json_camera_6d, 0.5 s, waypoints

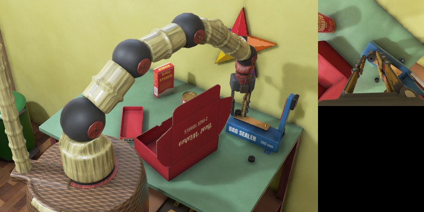R 332 18 2014, -1 77 64, 100 -4 6, 36. Base. Camera 1425, -1 -77 -64
{"arm": {"position": [0.332, 0.018, 2.014], "rotation": [-0.077, -0.640, 0.765, 0.997, -0.044, 0.064], "gripper": 0.036}, "base": [0.000, 0.000, 0.000]}

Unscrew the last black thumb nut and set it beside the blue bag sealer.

{"arm": {"position": [0.332, 0.018, 2.013], "rotation": [0.568, -0.528, 0.632, 0.823, 0.372, -0.429], "gripper": 0.019}, "base": [0.000, 0.000, 0.000]}
